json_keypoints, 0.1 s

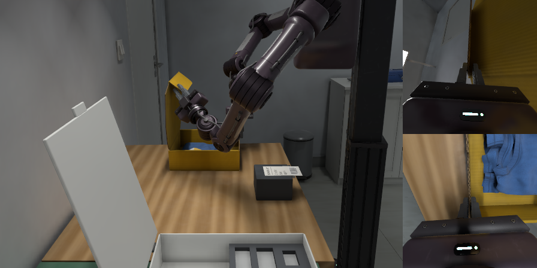R 354 -163 71, -1 7 -100, 98 21 0, 6. L 535 65 303, 65 -58 49, 68 14 -72, 13. Base. Camera 97 1368 554, 25 -92 -29, -97 -26 -3
{"right": {"points": [355.6, -170.9, 190.5, 341.4, -165.6, 70.8, 367.1, -160.1, 70.8]}, "left": {"points": [457.4, 134.7, 244.5, 546.1, 66.9, 291.5, 524.0, 62.2, 315.2]}, "base": [0.0, 0.0, 0.000]}

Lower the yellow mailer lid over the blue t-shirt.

{"right": {"points": [355.6, -170.6, 190.6, 340.3, -165.5, 70.9, 367.8, -159.6, 70.9]}, "left": {"points": [446.3, 132.3, 256.6, 545.2, 67.0, 287.5, 516.7, 60.8, 326.9]}}
